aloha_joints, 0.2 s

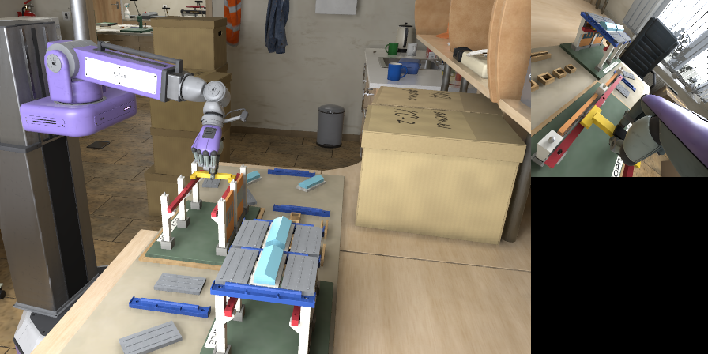R joints 3 82 23 -35 -78 85, 574 -129 172, -2 4 -100, 13 -99 -4, 0, tips 16 38 121, 16 62 122, 7 33 70, -8 29 64, -17 31 56. Torso joints 695. Base. Camera 1066 -1262 673, -26 89 -38, 96 29 2
[0.057, 1.436, 0.023, -0.612, -1.364, 1.491, 0.00, 0.016, 0.038, 0.121, 0.016, 0.062, 0.122, 0.007, 0.033, 0.070, -0.008, 0.029, 0.064, -0.017, 0.031, 0.056, 0.695, 0.000, 0.000, 0.000]

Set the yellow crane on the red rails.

[0.057, 1.423, 0.024, -0.614, -1.354, 1.500, 0.00, 0.017, 0.051, 0.115, 0.018, 0.050, 0.119, 0.007, 0.033, 0.070, -0.008, 0.029, 0.063, -0.017, 0.031, 0.057, 0.695, 0.000, 0.000, 0.000]
